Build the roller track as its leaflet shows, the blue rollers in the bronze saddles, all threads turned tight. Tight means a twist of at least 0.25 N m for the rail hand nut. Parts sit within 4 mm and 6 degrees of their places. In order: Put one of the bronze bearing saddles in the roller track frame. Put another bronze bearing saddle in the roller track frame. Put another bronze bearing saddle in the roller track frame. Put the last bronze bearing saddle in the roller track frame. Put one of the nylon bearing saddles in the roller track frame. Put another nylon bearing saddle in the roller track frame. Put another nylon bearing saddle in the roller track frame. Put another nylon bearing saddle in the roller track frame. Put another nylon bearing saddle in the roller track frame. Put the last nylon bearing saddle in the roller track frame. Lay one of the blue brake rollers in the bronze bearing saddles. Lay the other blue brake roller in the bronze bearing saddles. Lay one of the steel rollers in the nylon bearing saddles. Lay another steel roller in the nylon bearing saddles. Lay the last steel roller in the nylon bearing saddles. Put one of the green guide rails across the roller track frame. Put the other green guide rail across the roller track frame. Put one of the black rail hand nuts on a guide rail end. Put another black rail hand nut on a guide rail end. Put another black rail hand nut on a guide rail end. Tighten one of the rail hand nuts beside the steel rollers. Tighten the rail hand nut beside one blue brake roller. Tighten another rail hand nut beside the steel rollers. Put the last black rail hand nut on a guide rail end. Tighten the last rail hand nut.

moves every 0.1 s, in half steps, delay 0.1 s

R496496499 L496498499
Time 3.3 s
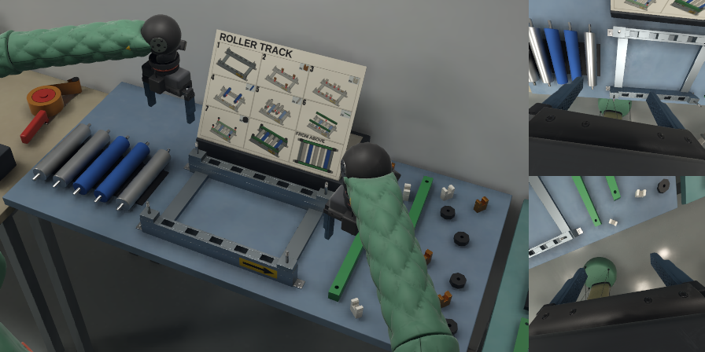C544 R541756468500600500583500445110e550720343 L440757577500600500583500445110e315721570

B502499501
B506498504
B512496508
B518493511
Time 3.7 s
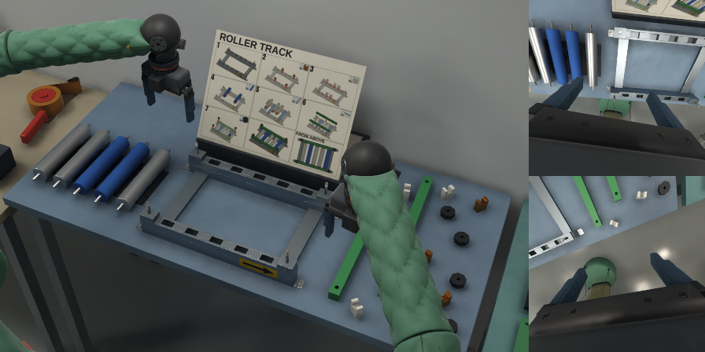C544 R542755470500600500584500445110e551720345 L440757578500600500584500445110e315721570

B523491514
B528490517
B531489519
B532488520
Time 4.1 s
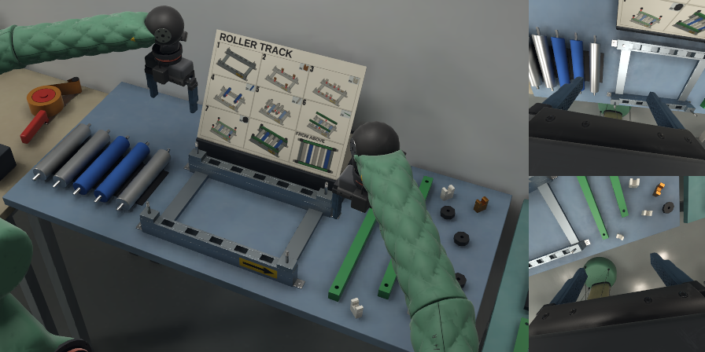C544 R548756485500600500586500449110e561720358 L441757589500600500586500449110e316721574

B531488520
B530489519
B528490518
R496496499 L496496499 B525491516
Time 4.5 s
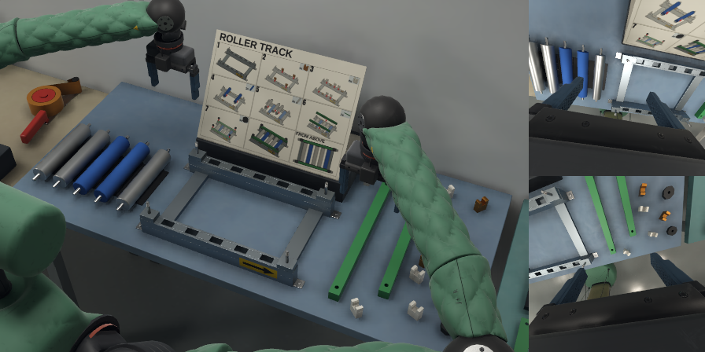C544 R553756503500600500589500454110e573720378 L440757601500600500589500454110e316721579

B519493512
B513495508
hold
hold
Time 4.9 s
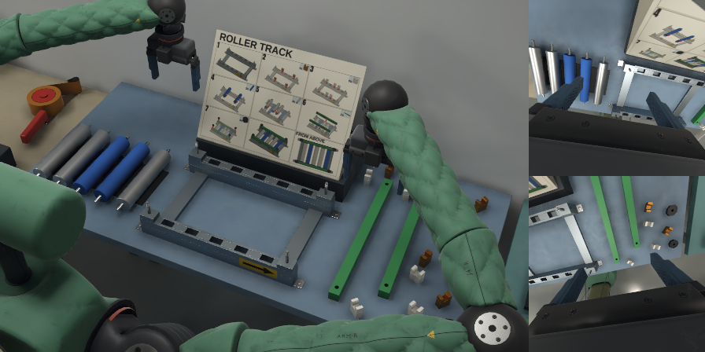C544 R555756514500600500590500457110e581720391 L440757608500600500590500457110e316721583

hold
hold
hold
hold
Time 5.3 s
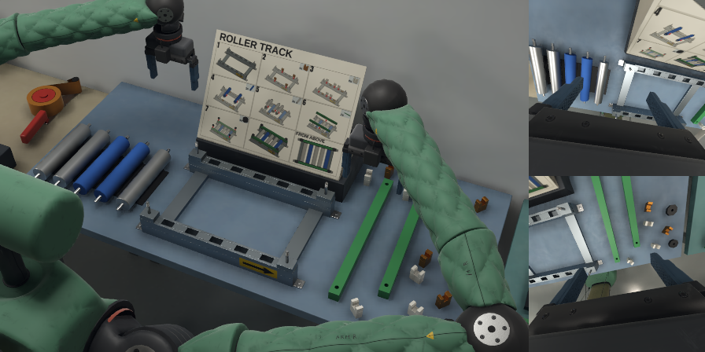C544 R555755514500600500590500457110e581720391 L439757608500600500590500457110e316721583

hold
hold
hold
hold
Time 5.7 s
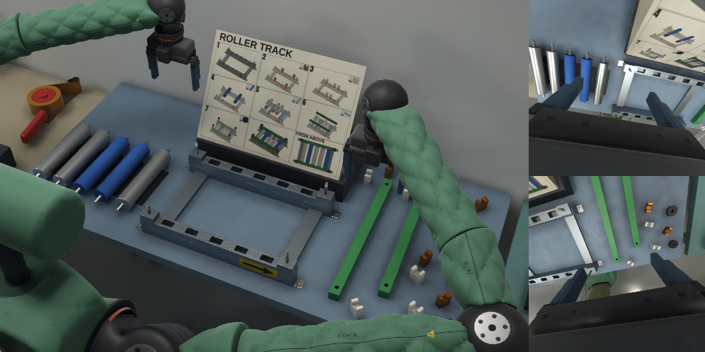C544 R555756514500600500590500457110e581720391 L440757608500600500590500457110e316721583

hold
R518514486500510500500 L473516492
R539532470500520500460 L446534484500500500460
R558548456500528500460 L423550477500500500460
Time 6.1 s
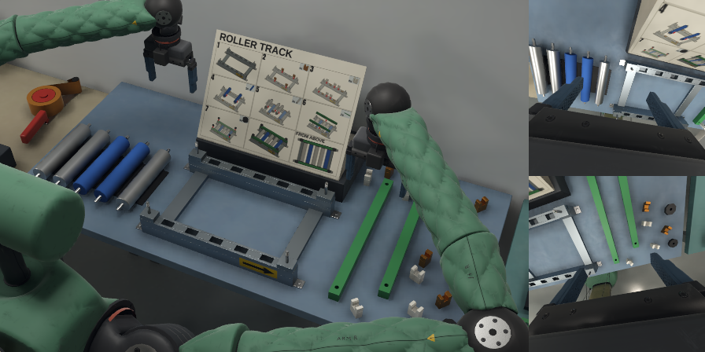C544 R558758512500600500588500453110e581721390 L436760607500600500590500457110e315721583

R566554451501532498460 L412556473500500500460
R573558449501536498460e501542453 L408562473500500500466
R573558449500536500460e498536454 L409562474
R573558449500536500468 L409564474
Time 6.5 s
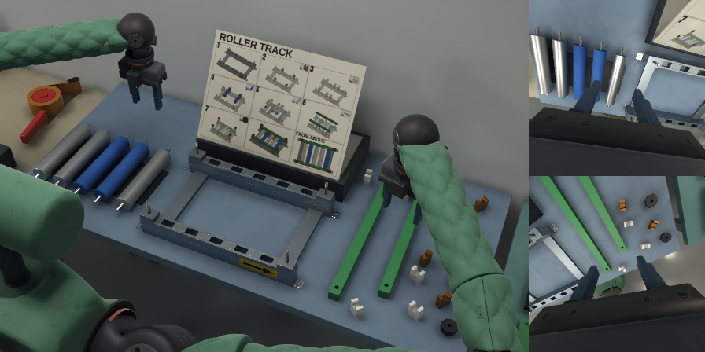C544 R572770502500600500574500433056e582731378 L419772602500600501590500457057e297729580

R574562447498536499500 L408562473498498499500e417536470
R573562449498536499500 L408562473e419536466
R567562453501534498500 L410560472e424534464
R559574458501532498500 L408562471e425536460
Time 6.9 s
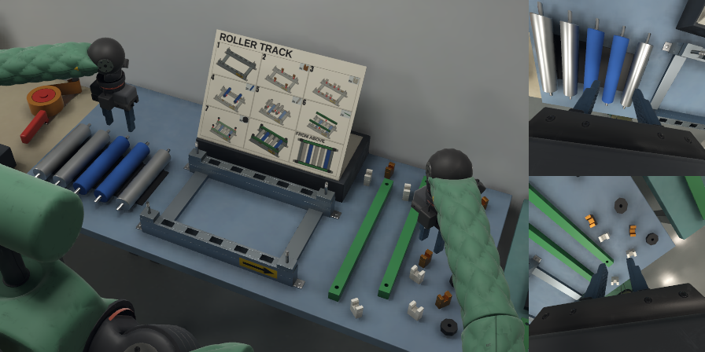C544 R588784492499600500554500416034e580740367 L400786596500600500591500458057e278736573

R547582467501528498500 L409562474e429534457
R532586478501516498500 L419564477
R521592485 L427568478
R507572492 L452558486
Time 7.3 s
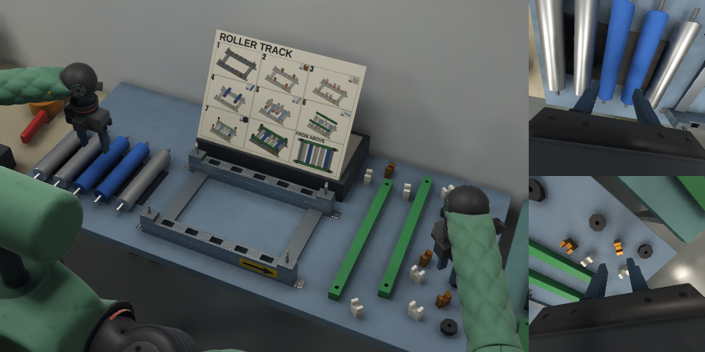C544 R598802485500600500540500408034e579747360 L382800591500600500591500458057e260743563

R501548496500500500500 L477546493
R498522499 L493524497
R498506499
hold
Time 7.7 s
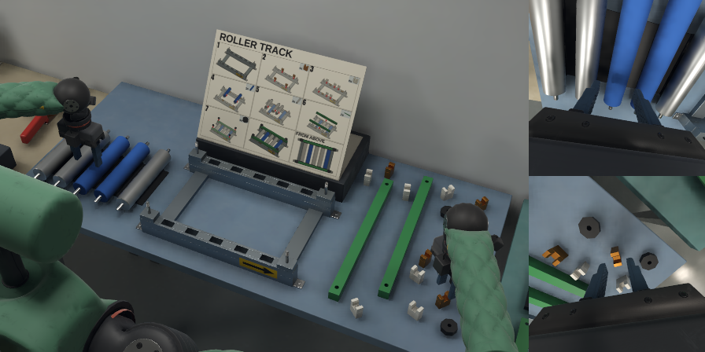C544 R599812485500600500540500408034e579749360 L378808589500600500591500458057e255748559

hold
hold
hold
R496494499 L496496500
R494492498
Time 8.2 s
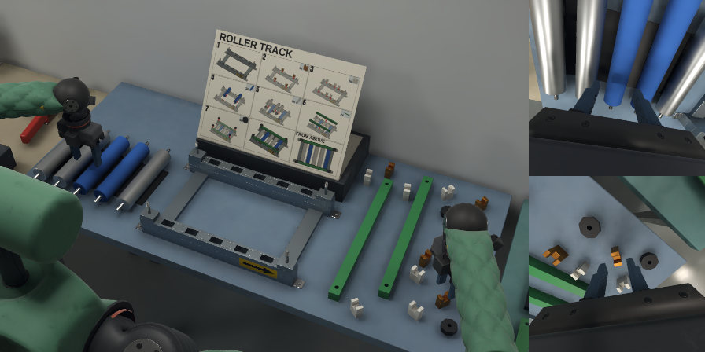C544 R599812485500600500540500408034e579749360 L378808589500600500591500458057e255748559

hold
hold
hold
R502518501500498500500
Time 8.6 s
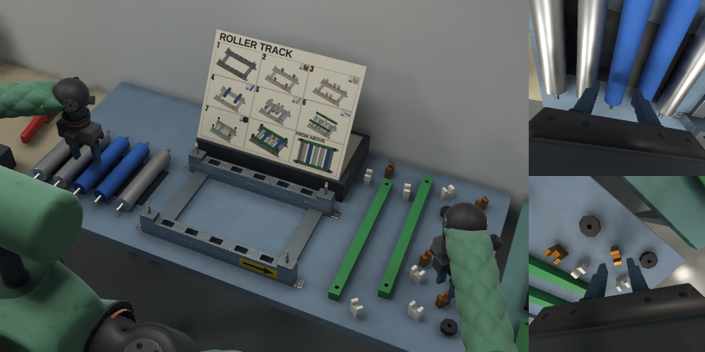C544 R598811485500600500540500408034e579750359 L377807589500600500591500458057e255748558

R504538501500494500500
R504542501
R500532500
R498518499
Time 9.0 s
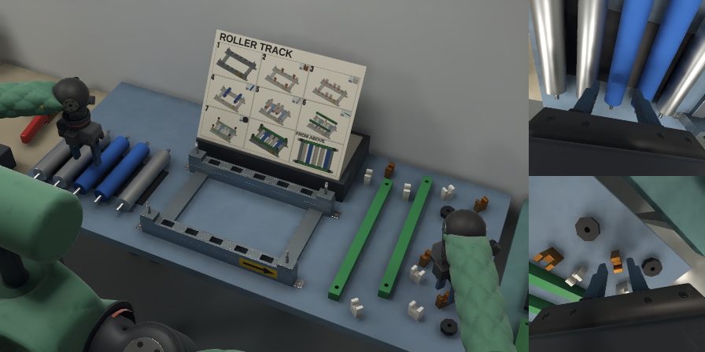C544 R599818485500600500543500410034e579750360 L377807589500600500591500458057e255748558

R496508499
hold
hold
R498496499501500498466
